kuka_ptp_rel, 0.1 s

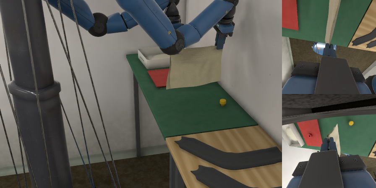R joints 22 33 85 16 -110 26, 616 -369 261, 21 19 -96, -63 -72 -29, 8. L joints -46 41 72 9 -109 7, 462 -227 257, -6 -13 -99, -66 -74 14, 2. Torso joints 777. Base. Camera -790 -883 744, 75 50 -44, 55 -84 -3

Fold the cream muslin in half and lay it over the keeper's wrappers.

R: PTP_REL {A1 0.09, A2 -0.07, A3 0.15, A4 0.13, A5 -0.04, A6 -0.03}
R: GRIP(4.0)
L: PTP_REL {A1 -0.07, A2 -0.01, A3 0.06, A4 -0.04, A5 -0.03, A6 0.06}
L: GRIP(0.0)
SET_base({forward 6.3, left 5.8, turn_left -0.01})
